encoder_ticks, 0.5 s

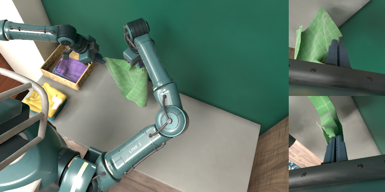R joints 126 36 -103 83 -69 98 -20, 505 -199 1161, 13 -3 -99, 90 -41 13, 2. L joints 116 24 -104 95 105 -55 5, 511 -17 1075, 31 -42 -86, 89 44 11, 2. Torso joints 371. Base. Camera -15 -396 1911, 46 15 -88, 39 -92 5
3476,2457,881,2997,1260,3162,1822,2,3366,2324,866,3131,3238,1418,2103,2,371,0,0,2048

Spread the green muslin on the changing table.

3464,2486,899,3032,1244,3137,1604,0,3426,2306,871,3080,3311,1280,2026,0,371,0,0,2048
